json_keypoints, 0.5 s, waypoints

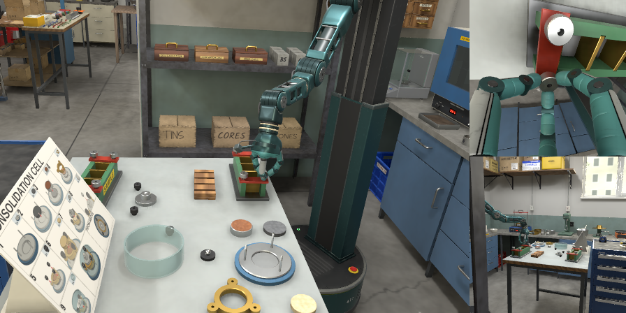R 559 195 932, -19 -15 -97, -75 -61 24, 19, tips 0 -18 149, 18 10 152, -13 7 150. Base. Camera 1358 1081 1538, -55 -72 -42, -81 58 7
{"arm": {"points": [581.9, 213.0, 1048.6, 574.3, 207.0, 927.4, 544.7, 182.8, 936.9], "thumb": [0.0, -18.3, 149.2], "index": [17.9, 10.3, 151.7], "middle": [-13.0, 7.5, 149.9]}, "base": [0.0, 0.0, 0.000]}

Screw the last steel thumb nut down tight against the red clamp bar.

{"arm": {"points": [587.7, 209.7, 1049.7, 581.6, 205.0, 927.8, 544.6, 181.8, 938.9], "thumb": [0.0, -22.7, 149.4], "index": [18.9, 11.1, 150.6], "middle": [-16.9, 9.8, 150.4]}}
